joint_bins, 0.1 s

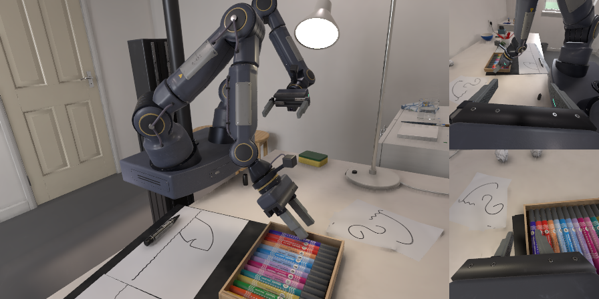R joints -40 63 -49 125 158 39 36, 505 -163 778, 68 8 -73, 11 -99 0, 46. L joints 22 11 -4 132 49 68 32, 302 126 970, 6 -93 -37, -100 -5 -4, 110. Torso joints 466. Camera 710 -701 1179, -59 74 -34, 80 60 -7

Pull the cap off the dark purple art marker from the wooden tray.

124 130 127 128 129 127 132 107 128 128 128 128 128 128 128 255 128
